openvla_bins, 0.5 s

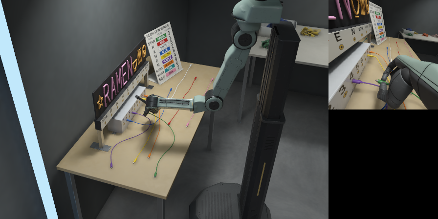R -106 23 2311, -39 59 71, 53 -49 69, 0, tips 22 42 129, 26 66 131, 8 54 76, -14 51 67. Base. Camera 2305, 0 -81 -59

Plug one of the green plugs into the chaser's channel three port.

86 152 132 125 104 110 0 128 128 128 128 128 128 128 128 128 128 128 128 128 128 128
